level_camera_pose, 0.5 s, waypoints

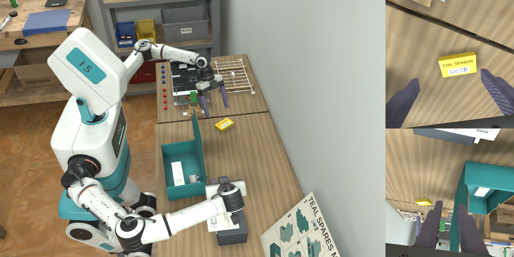R 40 1016 775, -12 64 76, -99 0 -15, 26. L 61 1115 1293, 22 92 -32, 81 1 59, 108. Base. Camera 1212, -4 69 72, 100 5 0
R510754444488564576401500485026 L515779573522592468581501559108 B500500500

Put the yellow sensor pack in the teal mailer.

L520781574526591469577500563108
